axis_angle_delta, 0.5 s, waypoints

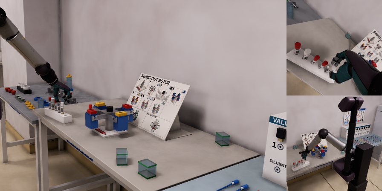R 555 332 109, 0 0 -100, 99 12 0, 22, tips 16 29 123, 24 67 125, 6 66 124, -10 40 66, -21 39 59. Base. Camera -146 -1378 589, 58 78 -23, 81 -59 3

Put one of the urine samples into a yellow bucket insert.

position: 0.0 0.0 -0.1; gripper: 2.4; thumb: -0.1 -0.3 0.1; index: 0.0 0.1 0.1; middle: 0.0 0.2 0.1; ring: 0.0 0.0 0.0; little: 0.1 0.0 0.1
base: -0.1 0.1 0.0
